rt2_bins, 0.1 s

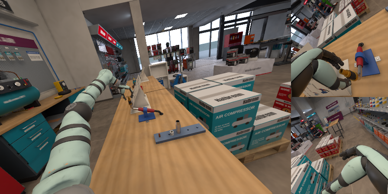R 385 -242 341, 73 58 -37, 57 -81 -14, 81, tips 13 -10 103, 18 89 104, 3 90 105. L 524 651 197, 0 1 -100, -99 16 0, 35, tips 12 -15 105, 20 -63 106, 5 -63 105. Base. Head 47 12. Camera 203 70 437, 59 72 -37, 71 -68 -19

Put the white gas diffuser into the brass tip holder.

0 128 128 128 128 128 128 0 128 128 128 128 128 128 128 128 128 128 127 135 129 127 141 145 128 128 128 128 128 128 128 128 128 128 128 128 128 128
